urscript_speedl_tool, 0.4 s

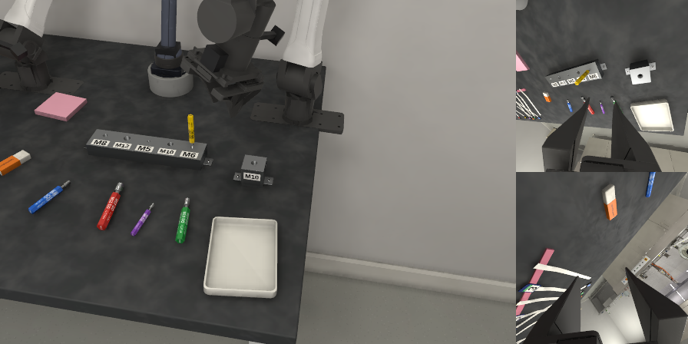R -522 478 717, -9 66 -75, 66 -53 -54, 75. L -36 439 668, -37 93 -5, 71 25 -66, 40. Camera 585, 3 66 75, 100 -4 0

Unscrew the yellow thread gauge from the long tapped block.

speedl(in_tool([0.000, 0.000, 0.000, 0.00, 0.00, 0.00]), a=5) # right
rq_move(0) # right
speedl(in_tool([-0.019, -0.080, 0.039, 0.02, 0.36, 1.93]), a=5) # left
rq_move(119) # left
